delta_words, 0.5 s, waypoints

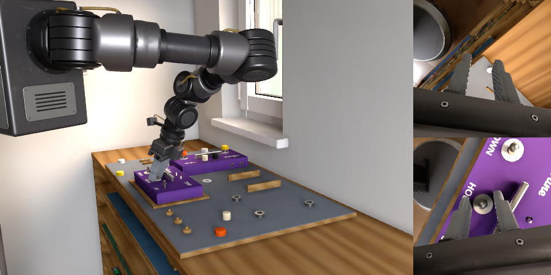R -161 357 1197, -40 90 19, 42 0 91, 32. L -492 156 1559, 0 100 0, 53 0 85, 30. Base. Camera 420, -1 21 98, 100 4 0

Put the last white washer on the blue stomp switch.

R up 30 tipaway 0 L right 0 B500500500
